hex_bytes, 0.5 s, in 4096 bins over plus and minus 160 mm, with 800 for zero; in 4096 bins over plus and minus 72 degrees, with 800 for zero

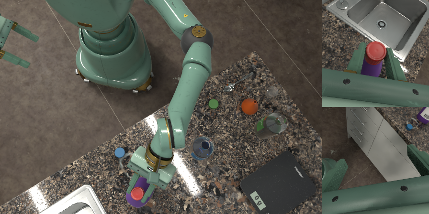R -405 909 403, 75 60 -26, 2 -42 -91, 110. L -58 867 -24, -40 62 -67, -86 0 52, 34. Camera 1125, 0 97 24, 100 0 0

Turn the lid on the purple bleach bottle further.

7FF8007FF800800800000807800808800800800653
